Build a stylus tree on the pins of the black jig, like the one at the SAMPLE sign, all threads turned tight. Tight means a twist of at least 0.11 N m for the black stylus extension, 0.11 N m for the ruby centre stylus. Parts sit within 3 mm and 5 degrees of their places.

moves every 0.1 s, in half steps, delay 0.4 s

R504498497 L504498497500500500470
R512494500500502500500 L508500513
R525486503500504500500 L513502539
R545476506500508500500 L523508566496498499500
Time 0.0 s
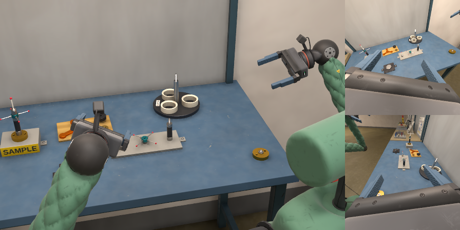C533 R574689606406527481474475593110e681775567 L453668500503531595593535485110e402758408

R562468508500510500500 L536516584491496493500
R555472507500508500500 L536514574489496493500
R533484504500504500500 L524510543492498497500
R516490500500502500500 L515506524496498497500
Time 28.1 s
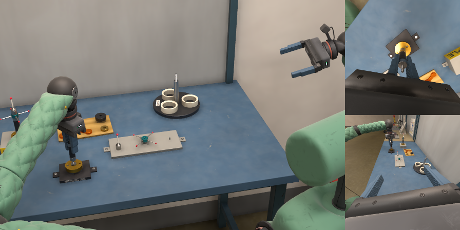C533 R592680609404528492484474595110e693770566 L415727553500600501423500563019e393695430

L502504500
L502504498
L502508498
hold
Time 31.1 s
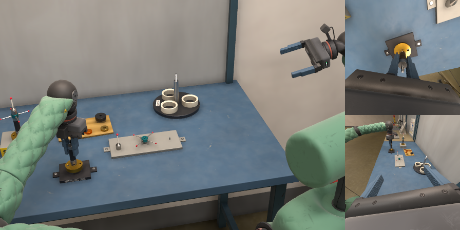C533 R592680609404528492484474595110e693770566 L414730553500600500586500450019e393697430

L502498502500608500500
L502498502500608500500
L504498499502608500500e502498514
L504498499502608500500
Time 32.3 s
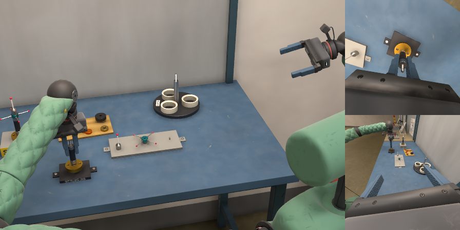C533 R592680609404528492484474595110e693770566 L414730553500600500403500478019e393698431

L502496500
hold
hold
hold
hold
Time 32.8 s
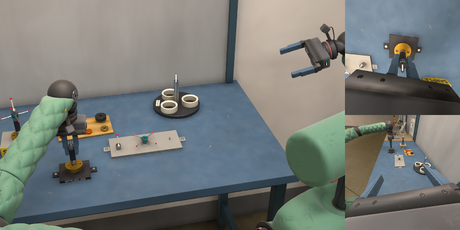C533 R592680609404528492484474595110e693770566 L414730553500600500400500491019e393698431

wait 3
L502496498500494500510
L502498498500482500509
L504498497502462502500
L504496497502440502500
L502496498500416500500
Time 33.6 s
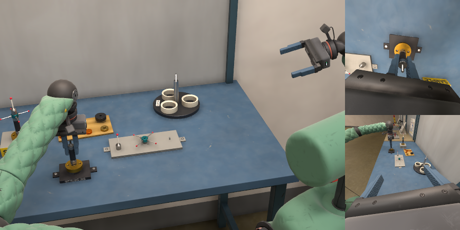C533 R592680609404528492484474595110e693770566 L414730553500600499401500489022e393698431

L502496500500400500500e502496514
L504498499500394500500
L504496497500392500500
L502496498500394500500e502496512
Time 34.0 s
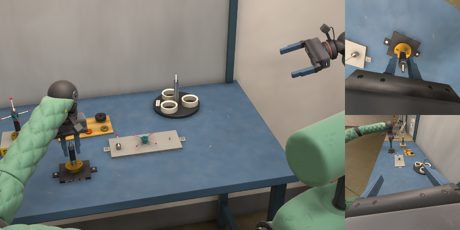C533 R592680609404528492484474595110e693770566 L414730553500600500415500447028e393698431

L502494498500394500500
L502494498500392500500
L502498500500394500500
L502498500500390500500e502496512
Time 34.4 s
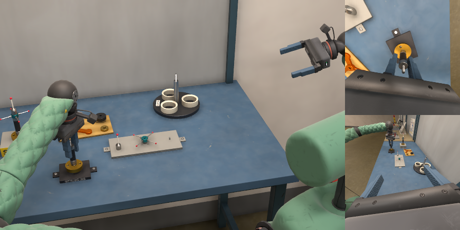C533 R592680609404528492484474595110e693770566 L414730553500600500479500402028e393697430

L504496497500392502500
L504494497500394502500
L502496498500394500500e502496512
L502496500500392500500
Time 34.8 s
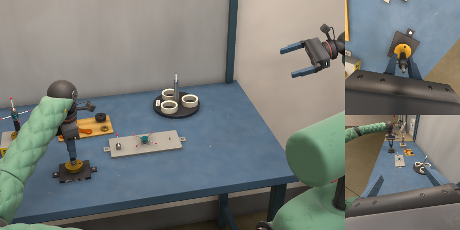C533 R592680609404528492484474595110e693770566 L414730553501600500558499418028e393697430

L502496500500394500500
L504498497500394500500
L502496498500394502500e501494510
L502494498500394502500
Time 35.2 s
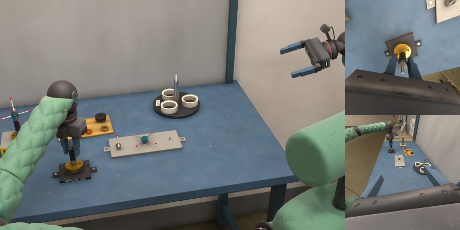C533 R592680609404528492484474595110e693770566 L414730553500600500599500486028e393696430

L504494499500394500500
L504498499500394500500
L502498500500392500500e502496512
L502496498500394500500
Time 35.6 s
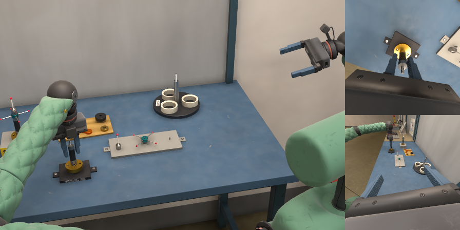C533 R592680609404528492484474595110e693770566 L414730553500600500579500562028e393696430

L502494498500392500500
L504496497500402500500
L502496498500420500500e502494514
L502496500500452500500
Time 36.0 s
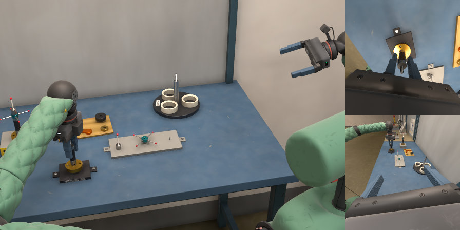C533 R592680609404528492484474595110e693770566 L414730553500600500510500600028e393695430

hold
hold
hold
L502496498500500500472
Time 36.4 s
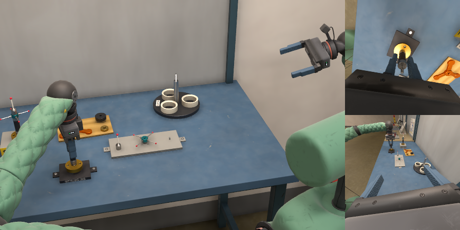C533 R592680609404528492484474595110e693770566 L414730553500600500453500588028e393695429

hold
hold
hold
L504496499500518502500
L504496499500552502500
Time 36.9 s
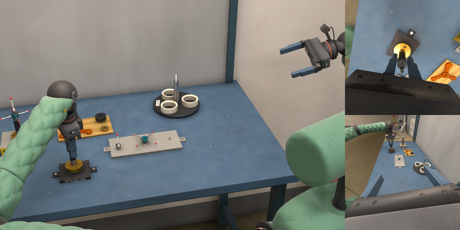C533 R592680609404528492484474595110e693770566 L414730553500600500452500588019e393695429

L504496497500580500500
L502496498500598500500e502498512
L502496498500604500500
L502496500500608500500
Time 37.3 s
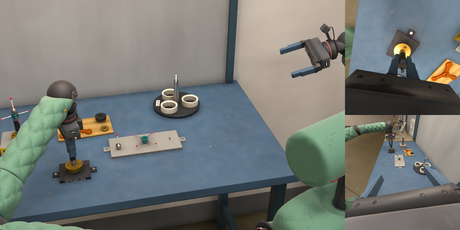C533 R592680609404528492484474595110e693770566 L414730553500600500462500593019e393695430

L502496500500608500500
L502496500500608502500e500504512
L502496498502606502500
L504496497502606500500
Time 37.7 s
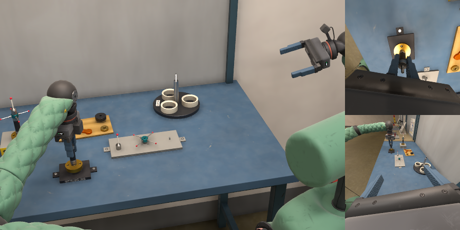C533 R592680609404528492484474595110e693770566 L414730553500600500535500594019e393696430

L502498498500608500500e502502512
L502496500500610500500
L502496500500608500500
L502496500500606502500e502498514
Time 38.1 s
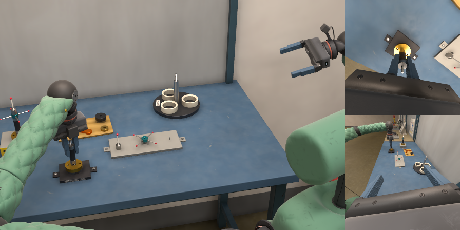C533 R592680609404528492484474595110e693770565 L414730553500600500592500539019e393697430

L502496500502608500500
L502496500502606500500
L502496500500606500500
L502496500500608500500e502498512
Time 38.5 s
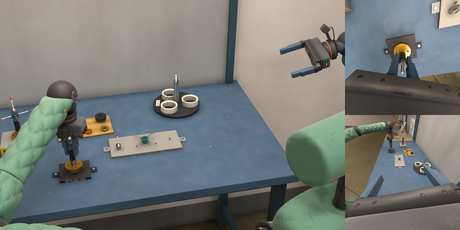C533 R592680609404528492484474595110e693770566 L414730553501600500591499459019e393697430

L502496500502606500500
L502496498502608500500
L502496500502608500500
L502496500502606500500e500502512
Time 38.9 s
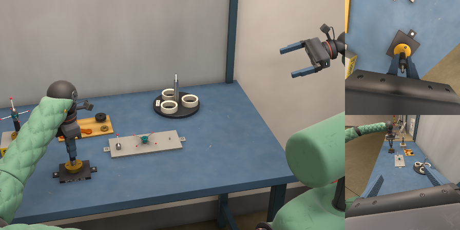C533 R592680609404528492484474595110e693770566 L414730553501600499532499405019e393697430

L504496499502606502500
L504498499502606502500
L504498499500602500500e502502514
L502496500500590500500
